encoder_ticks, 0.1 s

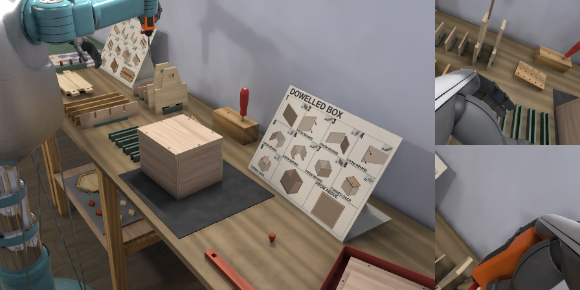R joints 95 33 -79 70 51 -91 71, 628 -292 377, 0 -2 -100, 79 -61 2, 36, tips 16 20 124, 21 73 125, 5 69 126. L joints 52 0 -51 89 63 -80 71, 379 -160 285, -61 -58 -53, -78 36 51, 45, tips 15 -16 124, 21 -77 125, 4 -77 125. Torso joints 459. Base. Camera -970 -790 739, 87 12 -48, 15 -99 1
3125,2419,1145,2850,2631,1008,2851,36,16,20,124,21,73,125,5,69,126,2645,2048,1469,3061,2765,1137,2857,45,15,-16,124,21,-77,125,4,-77,125,459,0,0,2048

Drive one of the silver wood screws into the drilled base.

3125,2429,1147,2862,2632,1007,2852,21,17,57,111,21,53,120,4,50,118,2645,2045,1466,3063,2760,1137,2863,45,15,-16,124,20,-77,126,4,-76,125,459,-2,-3,2041
